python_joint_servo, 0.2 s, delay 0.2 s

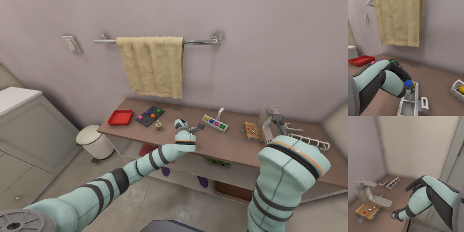R joints 36 -4 -12 139 16 -165 155, 458 -235 186, 70 0 -71, -1 -100 -1, 40, tips 12 3 105, 13 75 105, 5 36 62. L joints 40 17 -38 106 9 -111 152, 584 103 53, 68 -24 -70, -48 -86 -16, 17, tips 12 -24 104, 17 -51 105, 3 -56 105. Torso joints 181. Base. Camera 186 24 520, 67 23 -70, 27 -96 -6
right.servo_j([0.627, -0.073, -0.209, 2.422, 0.284, -2.883, 2.712])
right.gripper.move(0.040)
right.move_thumb(0.012, 0.003, 0.105)
right.move_index(0.013, 0.075, 0.105)
right.move_middle(0.005, 0.036, 0.062)
left.servo_j([0.700, 0.304, -0.658, 1.849, 0.151, -1.935, 2.650])
left.gripper.move(0.017)
left.move_thumb(0.012, -0.024, 0.104)
left.move_index(0.017, -0.051, 0.105)
left.move_middle(0.003, -0.056, 0.105)
torso.move(0.181)
base.move(0.000, 0.000, 0.000)

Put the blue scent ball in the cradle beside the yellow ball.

right.servo_j([0.625, -0.071, -0.209, 2.421, 0.285, -2.881, 2.713])
right.move_thumb(0.012, 0.003, 0.104)
left.servo_j([0.658, 0.278, -0.662, 1.801, 0.066, -1.848, 2.629])
left.gripper.move(0.002)
left.move_thumb(0.013, -0.035, 0.101)
left.move_index(0.017, -0.044, 0.103)
left.move_middle(0.004, -0.052, 0.103)
